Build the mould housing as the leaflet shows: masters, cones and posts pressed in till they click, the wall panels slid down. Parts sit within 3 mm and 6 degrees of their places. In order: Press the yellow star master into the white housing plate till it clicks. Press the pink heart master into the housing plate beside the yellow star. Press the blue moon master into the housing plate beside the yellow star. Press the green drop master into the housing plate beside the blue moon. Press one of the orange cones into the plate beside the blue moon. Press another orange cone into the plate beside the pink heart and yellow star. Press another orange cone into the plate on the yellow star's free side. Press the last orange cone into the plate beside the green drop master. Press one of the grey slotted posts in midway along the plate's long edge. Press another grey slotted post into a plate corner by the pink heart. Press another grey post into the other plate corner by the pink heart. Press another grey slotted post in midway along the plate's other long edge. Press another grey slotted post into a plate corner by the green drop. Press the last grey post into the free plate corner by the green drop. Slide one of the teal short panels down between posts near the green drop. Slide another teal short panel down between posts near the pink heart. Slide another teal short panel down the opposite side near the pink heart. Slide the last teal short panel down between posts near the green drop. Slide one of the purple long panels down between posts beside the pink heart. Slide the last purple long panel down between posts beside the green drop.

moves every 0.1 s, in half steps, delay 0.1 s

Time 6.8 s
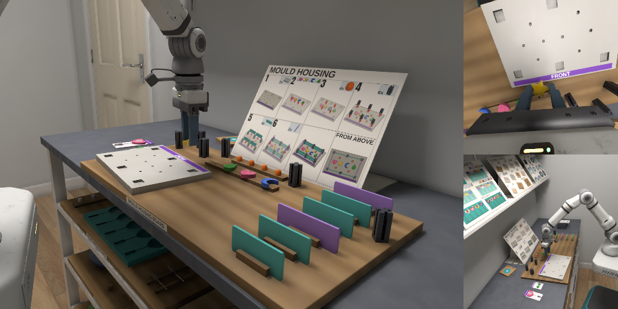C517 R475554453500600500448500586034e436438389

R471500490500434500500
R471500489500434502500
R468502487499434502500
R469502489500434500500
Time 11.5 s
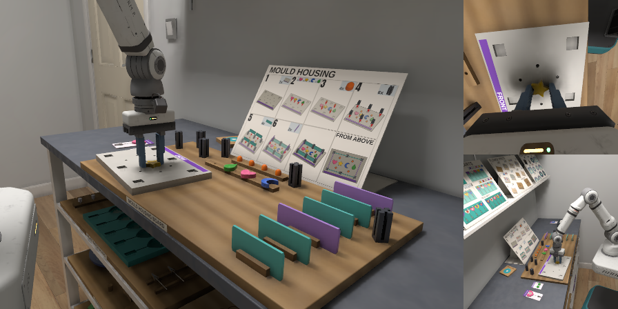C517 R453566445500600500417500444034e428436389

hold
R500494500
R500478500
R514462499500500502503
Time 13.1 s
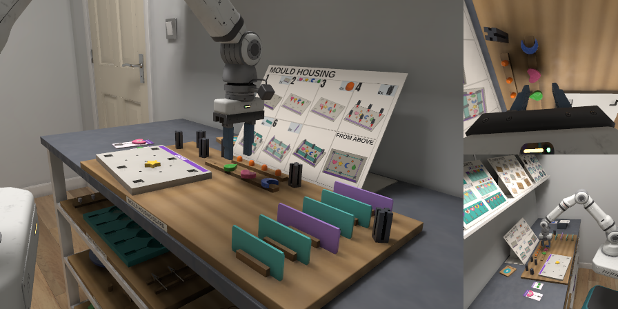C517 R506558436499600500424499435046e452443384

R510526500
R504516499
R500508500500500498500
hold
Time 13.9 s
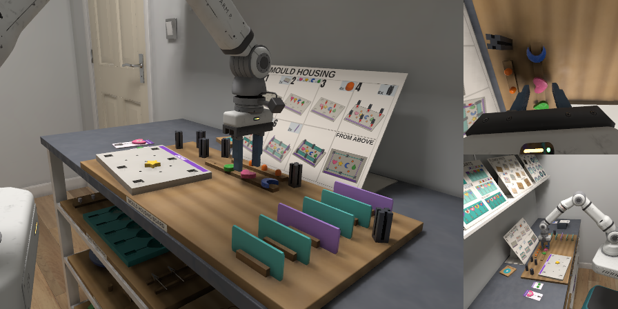C517 R510564435499600500424499435046e456446385

R498520500
R500514500500498500500
R500510500
R500506500500500500460
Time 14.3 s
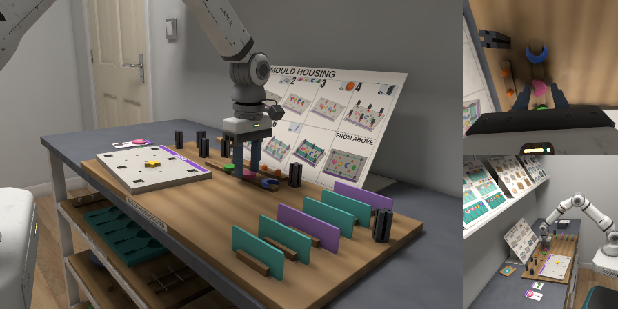C517 R510568435499600499425499433042e457448387

R500502500500500500460
R500500500500500500467
hold
R500496500500502500500
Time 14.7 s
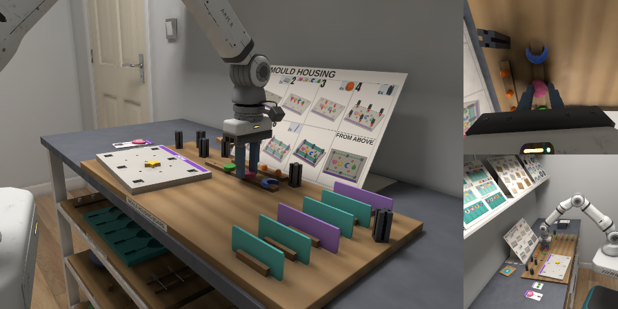C517 R510568435499600499425499433030e458448387

R498482499500510500500
R496466499500520500500
R487456499500540500500
R480454501502558500500
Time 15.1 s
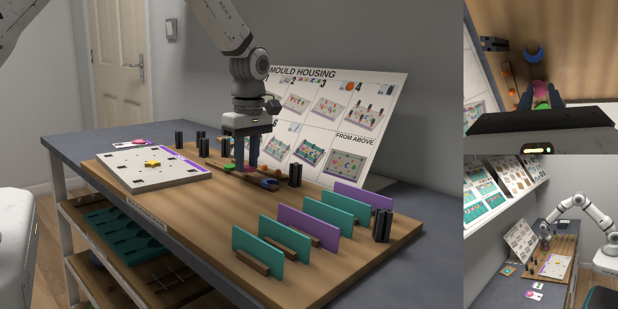C517 R509563435499600499418499442030e456447386

R471462501502564500500
R465470500500566500500
R463480501500566500500
R463488501500566500500
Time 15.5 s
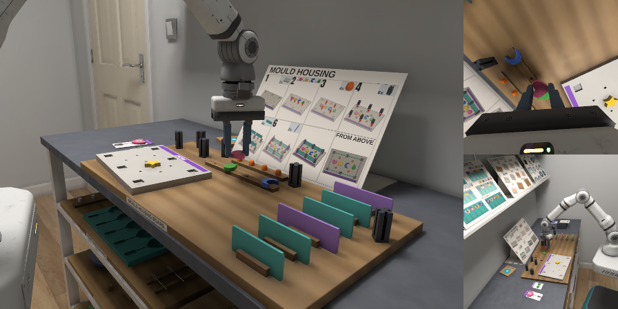C517 R503556435500600500401500487030e450441382

R463492501500566502500
R463494501500566502500
R463496501500566500500
R463498501500566500500
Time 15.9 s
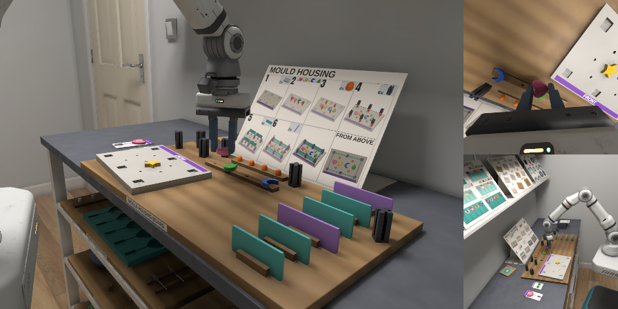C517 R495554435500600500406500535030e445438381

R463500501502566500500
R466500502502568500500
R465500500500568502500
R465498500500566502500
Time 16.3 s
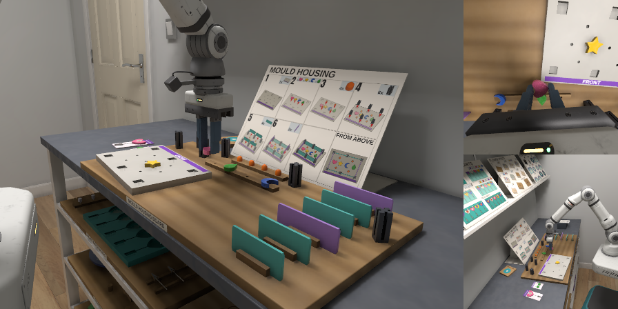C517 R487554436500600500435500576030e441435380

R465498500500566500500
R463500501500566500500
R465500500500566500500
R463500501500566502500
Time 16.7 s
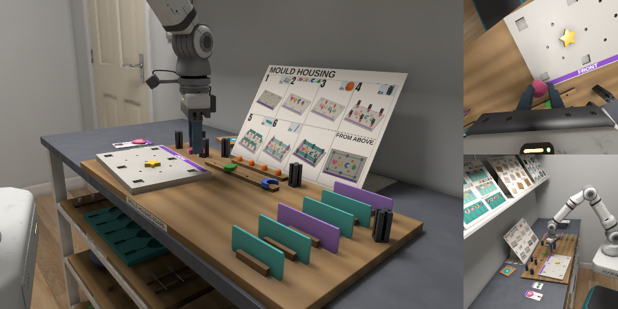C517 R480554436500600500479500598030e437433379

R463500501500566502500
R461502501500566500500
R461504501500568500500
R459506501500568500500
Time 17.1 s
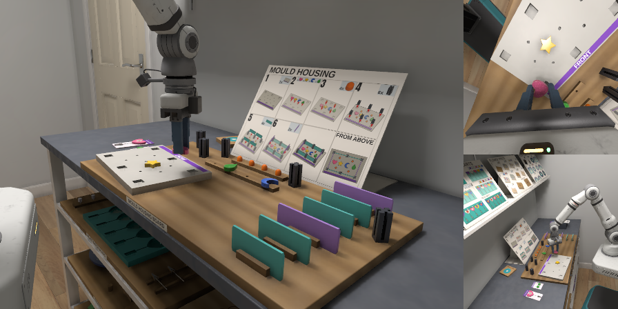C517 R472554436500600499528501596030e433432379

R457514500500566502500
R457520502500564502500
R467528500500560500500
R478532501500550500500
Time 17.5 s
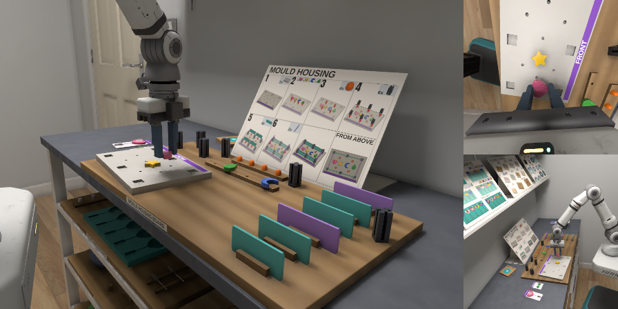C517 R463558436499600499570501572030e430431380

R488528501500530502500
R496518501502512500500
R500510498502504500500
hold
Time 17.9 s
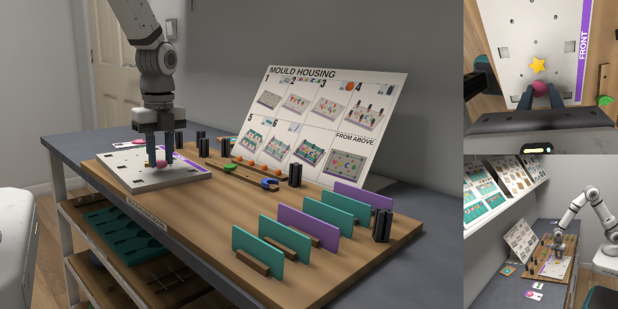C517 R460563436499600500582501557030e430433383

hold
hold
R500504500
R500510500
R500512500498502500500
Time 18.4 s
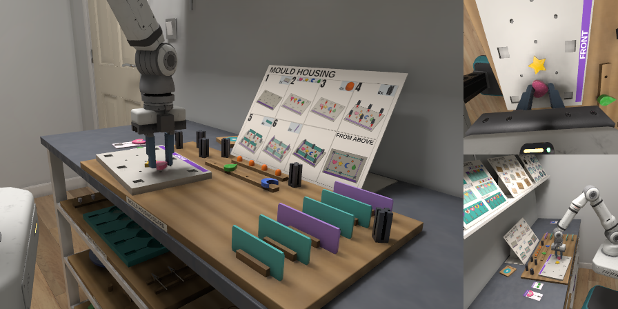C517 R460564436499600500582501557030e431433383

R500510500
R500512500500500500500
R500514500
R500518500
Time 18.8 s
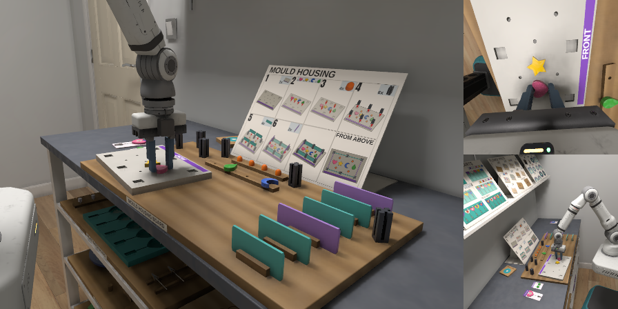C517 R460566436499600499583501556030e432434385

R500522500
R500524500
hold
R502514500
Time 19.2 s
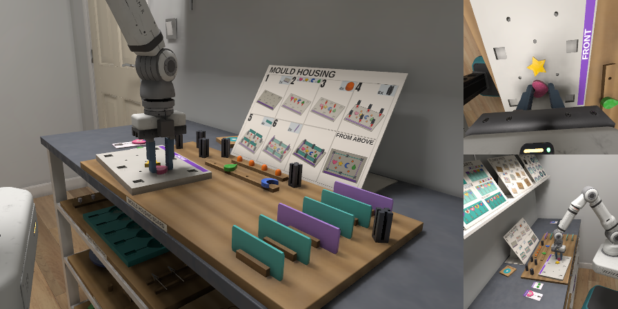C517 R460566436499600500583501556030e432434385

R500504500
R500502500
hold
hold
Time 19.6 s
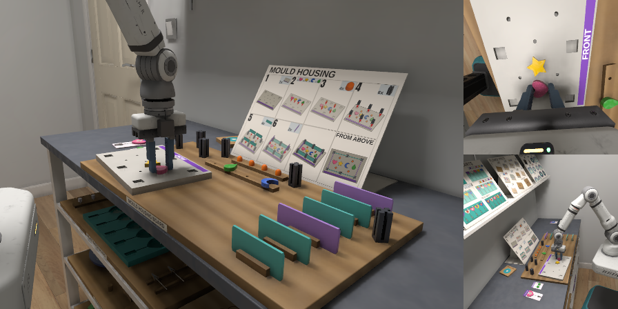C517 R460566436499600500583501556030e432434385

R502502500500500500510
R502502500500500500509
hold
hold
R500490498
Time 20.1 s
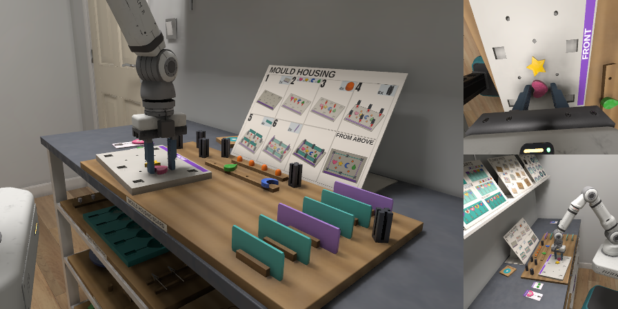C517 R461566436499600500583501556040e432434385

R500476498
R514462497500500500513
R537454491500498500500
R568460484498496500500
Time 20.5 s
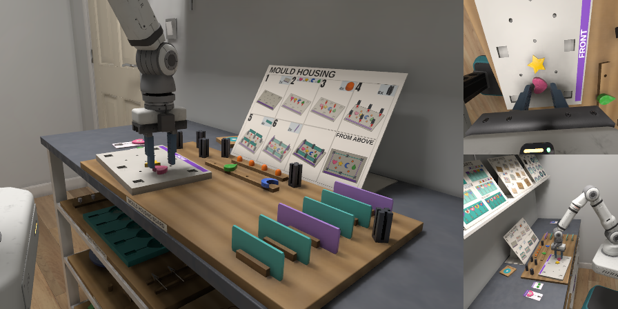C517 R462562436499600500583501556039e431433382

R594474480498494500500
R609490476500494500500
R613496475500494498500
R613498473500494498500
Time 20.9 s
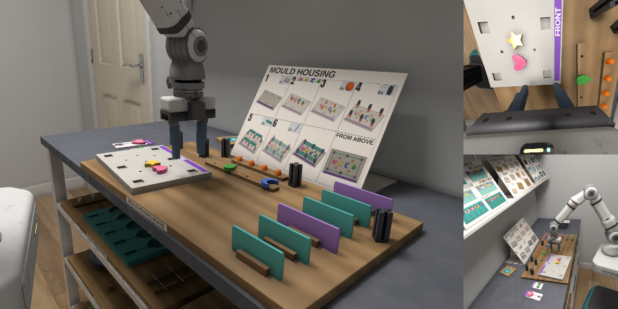C517 R480556432499600500581501559052e438433378

R611500476500494498500
R605502475500494500500
R595504477500494500500
R584506480500496498500
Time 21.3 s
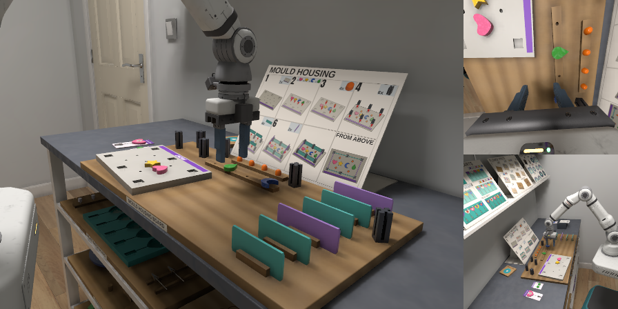C517 R504556426498600500578501563052e450438378

R570512483
R553520489500498498500
R535528494
R518528496
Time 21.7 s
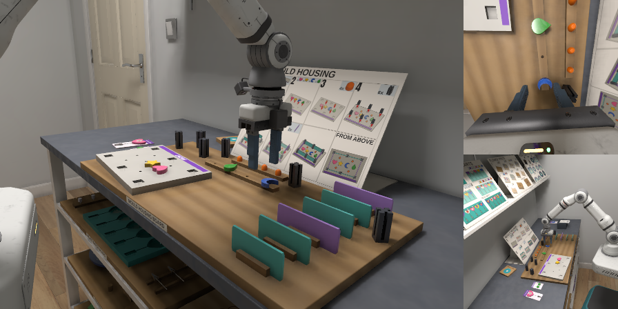C517 R519559423499600500576501565052e459444378

R506520499
R500512500
hold
R498502500500498500500
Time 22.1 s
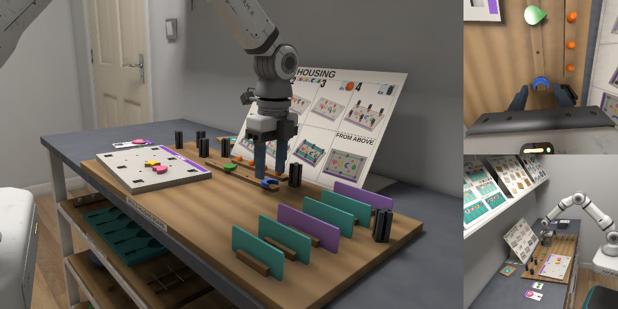C517 R522563422499600500576501565052e462447379

hold
hold
R502508500500502500496
R502518500
